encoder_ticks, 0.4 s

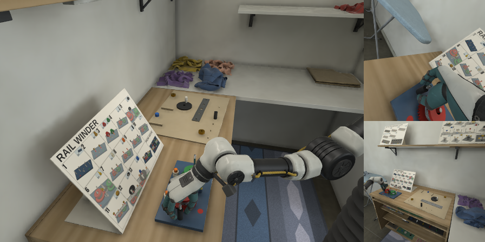R joints 44 -4 60 -1 -61 -4, 683 -189 45, 6 -1 -100, 99 9 6, 25, tips 16 27 124, 24 67 125, 7 67 125, -10 40 61, -22 40 55. Torso joints 345. Base. Camera 771 230 642, -18 -82 -54, -98 21 0
2544,2006,2728,2036,1358,2002,25,16,27,124,24,67,125,7,67,125,-10,40,61,-22,40,55,345,0,0,2048

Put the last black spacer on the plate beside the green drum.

2552,2007,2745,2040,1328,2003,24,15,27,124,24,66,126,7,66,125,-10,40,64,-22,40,58,345,0,0,2048
